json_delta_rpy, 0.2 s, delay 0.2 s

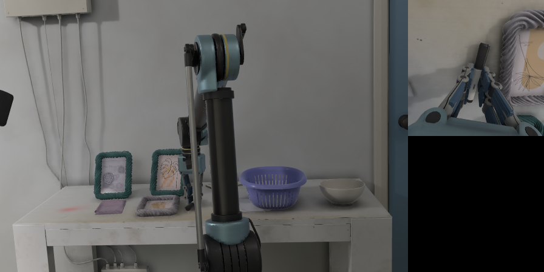R 526 479 23, -1 0 -100, -55 84 0, 17. Camera -573 -937 518, 63 76 -15, 77 -64 -5

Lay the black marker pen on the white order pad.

{"arm": {"position": {"x": 0.3, "y": 0.5, "z": 5.1}, "grip": 0.00}}
